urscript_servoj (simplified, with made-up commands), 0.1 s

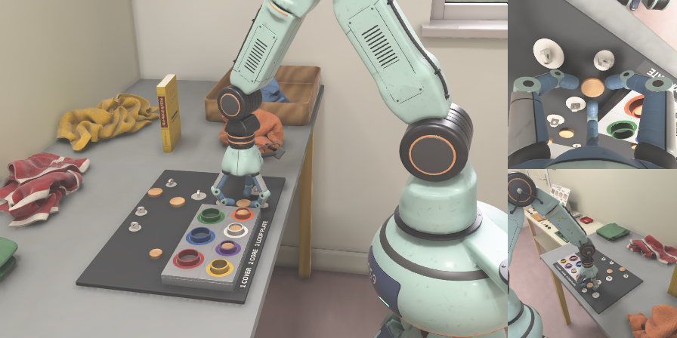R joints 36 20 124 9 29 -110, 303 -235 18, 0 0 -100, 41 91 0, 43, tips 0 -30 132, 25 14 132, -25 15 132. Torso joints 279. Base. Camera 484 840 633, -17 -88 -44, -98 20 -3
servoj([0.6333, 0.3545, 2.1685, 0.1618, 0.5136, -1.9219])
rq_move(178)
set_thumb([0.000, -0.030, 0.132])
set_index([0.025, 0.014, 0.132])
set_middle([-0.025, 0.015, 0.132])
set_torso([0.279])
set_base([0.000, 0.000, 0.0000])

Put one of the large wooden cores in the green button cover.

servoj([0.6328, 0.3599, 2.1702, 0.1639, 0.5054, -1.9234])
set_index([0.026, 0.014, 0.132])
